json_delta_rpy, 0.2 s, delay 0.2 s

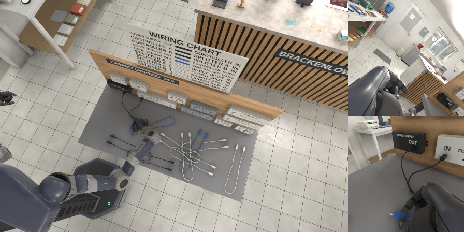R 517 -281 23, -27 58 -77, 90 43 0, 1, tips 15 35 124, 17 58 125, 6 44 65, -10 41 58, -21 41 52. L 398 447 179, 34 -93 -14, -94 -34 0, 18, tips 15 -24 124, 15 -70 126, 6 -43 75, -10 -40 66, -22 -39 59. Base. Camera 258 -663 1402, 29 10 -95, 34 -94 0

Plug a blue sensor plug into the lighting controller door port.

{"right": {"position": {"x": -0.2, "y": 0.5, "z": 13.4}, "rotation": {"roll": 0.1, "pitch": -0.4, "yaw": -8.4}, "grip": 0.00, "ring": {"ring_x": -0.3, "ring_y": 1.2, "ring_z": -0.9}, "little": {"little_x": -0.4, "little_y": 1.0, "little_z": -1.1}}}
